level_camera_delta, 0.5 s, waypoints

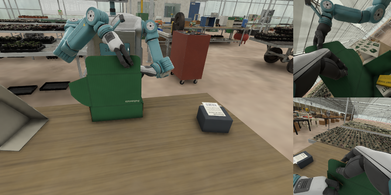R -63 182 603, 53 84 9, 18 -1 -98, 0, tips 16 39 123, 21 51 124, 1 51 125. L -74 297 635, -57 71 -42, 56 71 43, 0, tips 15 -40 124, 21 -50 126, 4 -47 124. Base. Camera 1287, 2 49 87, 100 -3 0

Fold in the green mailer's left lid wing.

R498509500501501501500t500526487i499484492m504488494 L533500532500508500527t500517500i500481500m500477502 B500500500
